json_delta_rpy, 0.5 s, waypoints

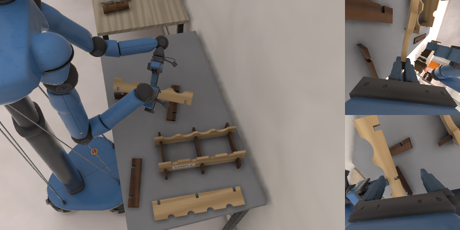R 435 -169 196, 34 31 -89, -67 -59 -45, 94. L 484 -58 161, -52 -57 -63, -43 -46 78, 12. Base. Camera 76 -939 1383, 28 47 -84, 87 -49 2

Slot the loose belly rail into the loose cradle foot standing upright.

{"right": {"position": {"x": -13.8, "y": -108.2, "z": -5.7}, "rotation": {"roll": -4.5, "pitch": 4.4, "yaw": -34.1}}, "left": {"position": {"x": -44.2, "y": 38.6, "z": -3.4}, "rotation": {"roll": 11.2, "pitch": -26.0, "yaw": -17.7}, "grip": 0.00}, "base": {"forward": 0.1, "left": 0.1, "turn_left": 0.0}}
